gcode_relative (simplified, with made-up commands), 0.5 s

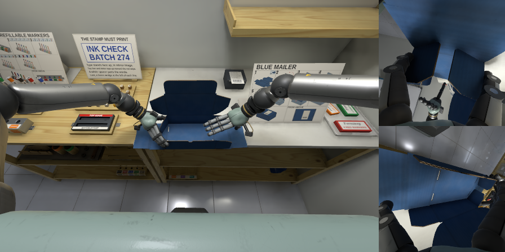R 515 -144 80, -4 53 -85, -37 78 50, 126, tips 0 -102 125, 23 102 129, 0 102 129, -23 102 129. L 524 116 41, -15 -66 -73, 98 -3 -17, 126, tips 0 90 135, 23 -65 149, 0 -78 143, -23 -86 138. Base. Head 1 55. Camera 127 1 669, 57 1 -82, 1 -100 0

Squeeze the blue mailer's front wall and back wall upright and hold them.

T1 G91 G1 X5.5 Y-37.3 Z-13.3 A12.7 B-17.3 C17.2 S126.1
T2 M100 (index) 0.0 -1.9 0.4
T2 M100 (middle) 0.0 -1.5 0.1
T2 M100 (ring) 0.0 8.9 4.7
